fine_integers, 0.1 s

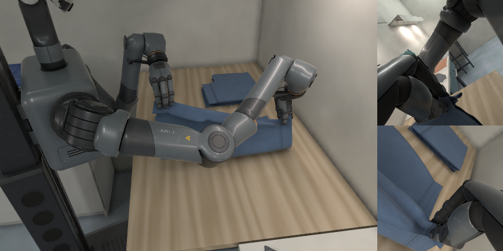R 715 -179 129, 6 -15 -99, 36 92 -12, 1, tips 17 32 124, 24 50 125, 6 51 125, -13 48 121. L 313 -61 246, -9 -42 -90, 18 89 -43, 0, tips 14 -36 123, 24 -50 125, 6 -51 125, -13 -48 121. Base. Camera 76 -790 705, 33 74 -58, 90 -44 -4
71469,-17930,12903,5600,29946,-2058,149,1662,3249,12436,2371,4989,12472,560,5108,12472,-1262,4758,12056,31278,-6083,24628,-3092,-30078,6749,0,1386,-3585,12326,2373,-5011,12478,560,-5126,12502,-1266,-4809,12108,0,0,0

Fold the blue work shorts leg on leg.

71892,-16614,12792,5557,29744,-2543,0,2074,6452,11134,2187,3276,11734,560,4286,12012,-1221,4832,12048,31968,-3747,24320,-3206,-29987,6856,0,2008,-6366,11092,2182,-3215,11614,560,-4163,11993,-1217,-4780,12047,8,0,3
